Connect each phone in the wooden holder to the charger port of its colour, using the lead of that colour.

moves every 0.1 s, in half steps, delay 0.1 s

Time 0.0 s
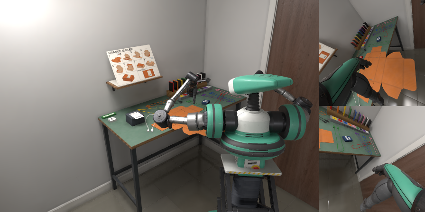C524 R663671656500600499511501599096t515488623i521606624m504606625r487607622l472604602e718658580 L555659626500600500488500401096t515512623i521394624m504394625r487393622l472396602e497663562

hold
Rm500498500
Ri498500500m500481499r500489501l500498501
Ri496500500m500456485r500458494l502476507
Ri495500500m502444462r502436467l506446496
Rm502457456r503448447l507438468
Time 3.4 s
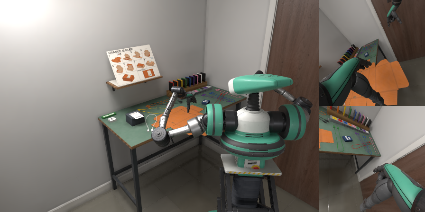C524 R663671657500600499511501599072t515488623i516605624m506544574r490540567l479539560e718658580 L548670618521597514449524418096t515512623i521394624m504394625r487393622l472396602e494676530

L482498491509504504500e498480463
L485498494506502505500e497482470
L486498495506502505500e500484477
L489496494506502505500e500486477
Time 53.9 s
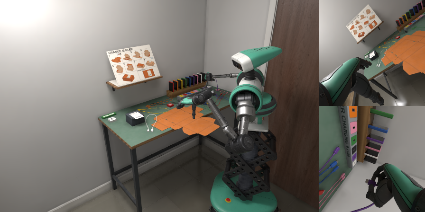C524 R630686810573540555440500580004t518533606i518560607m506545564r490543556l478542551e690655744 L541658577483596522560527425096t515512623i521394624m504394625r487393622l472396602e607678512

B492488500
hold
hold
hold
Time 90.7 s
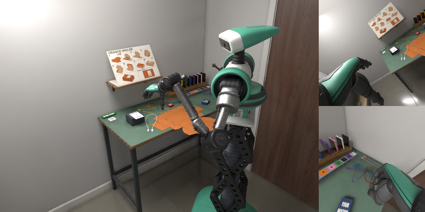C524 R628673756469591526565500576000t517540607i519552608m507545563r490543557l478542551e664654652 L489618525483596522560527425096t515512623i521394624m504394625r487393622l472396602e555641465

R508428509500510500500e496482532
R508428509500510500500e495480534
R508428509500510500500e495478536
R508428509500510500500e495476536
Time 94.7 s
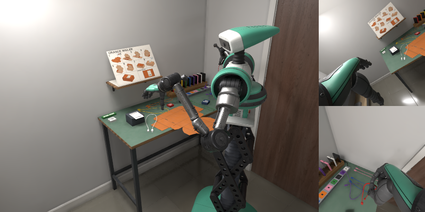C524 R633636761474591532578500563000t517540607i519552608m507545563r490543557l478542551e661641669 L489618525483596522560527425096t515512623i521394624m504394625r487393622l472396602e555641465

hold
hold
hold
hold
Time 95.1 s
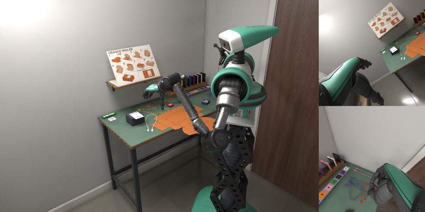C524 R633636761474591532578500563000t517540607i519552608m507545563r490543557l478542551e661641669 L489618525483596522560527425096t515512623i521394624m504394625r487393622l472396602e555641465

hold
hold
hold
hold
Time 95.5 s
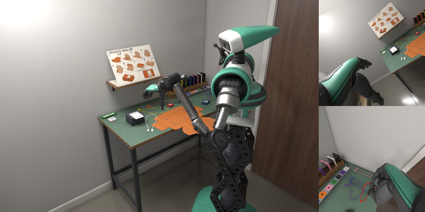C524 R633636761474591532578500563000t517540607i519552608m507545563r490543557l478542551e661641669 L489618525483596522560527425096t515512623i521394624m504394625r487393622l472396602e555641465

hold
hold
hold
hold
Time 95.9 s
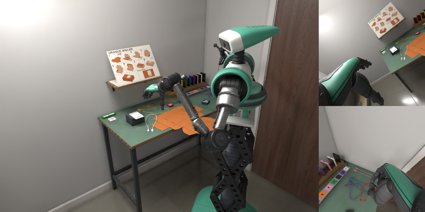C524 R633636761474591532578500563000t517540607i519552608m507545563r490543557l478542551e661641669 L489618525483596522560527425096t515512623i521394624m504394625r487393622l472396602e555641465

hold
hold
hold
hold
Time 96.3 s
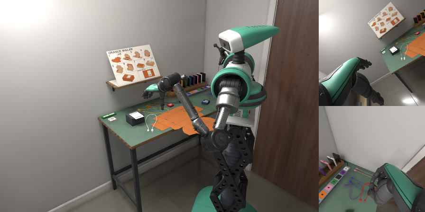C524 R633636761474591532578500563000t517540607i519552608m507545563r490543557l478542551e661641669 L489618525483596522560527425096t515512623i521394624m504394625r487393622l472396602e555641465

hold
hold
hold
R497502488
R492504477
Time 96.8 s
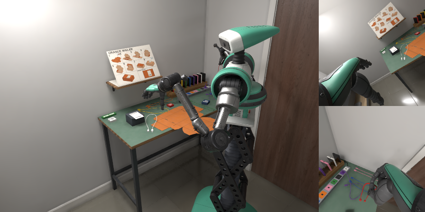C524 R632636760474591532578500563000t517540607i519552608m507545563r490543557l478542551e661642669 L489617525483596522560527425096t515512623i521394624m504394625r487393622l472396602e555641465

R490508467
R488508459
R485508454e510514480
R485510454498502499500
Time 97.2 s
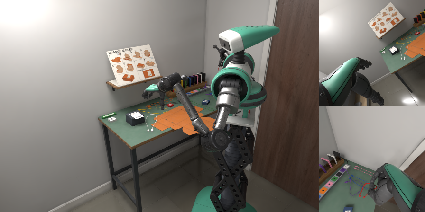C524 R630638752474591532578500563000t517540607i519552608m507545563r490543557l478542551e662645665 L489618525483596522560527425096t515512623i521394624m504394625r487393622l472396602e555641465

R485512454
R484510455
R484512458
R486514462
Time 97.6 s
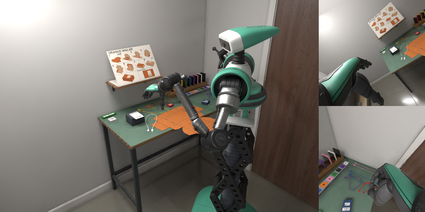C524 R626640742475591532578500562000t517540607i519552608m507545563r490543557l478542551e663649660 L489617525483596522560527425096t515512623i521394624m504394625r487393622l472396602e555641465

R488522469
R491528478
R496536489e511508476
R500540497
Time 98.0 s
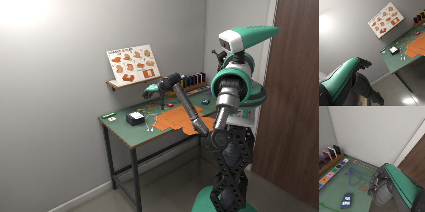C524 R625646737475592532578500562000t517540607i519552608m507545563r490543557l478542551e664652655 L489618525483596522560527425096t515512623i521394624m504394625r487393622l472396602e555641465

R506542505
R514544511
R522544517
R530546523
